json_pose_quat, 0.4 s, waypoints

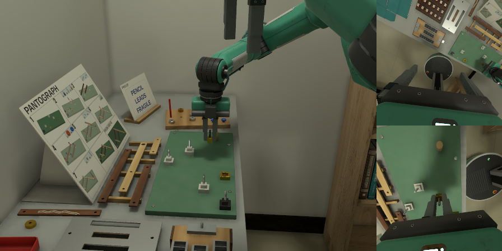R 434 -316 867, 0 -1 -100, -96 27 -1, 15. L 493 73 1237, 0 0 -100, 0 -100 0, 110. Base. Camera 723 698 1361, -20 -90 -40, -98 21 0
{"right": {"position": [0.434, -0.316, 0.867], "rotation": [0.000, 0.605, -0.796, 0.003], "gripper": 0.015}, "left": {"position": [0.493, 0.073, 1.237], "rotation": [0.001, -1.000, 0.000, 0.001], "gripper": 0.110}, "base": [0.000, 0.000, 0.000]}

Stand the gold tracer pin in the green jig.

{"right": {"position": [0.429, -0.219, 0.867], "rotation": [0.003, 0.596, -0.803, 0.000], "gripper": 0.000}}
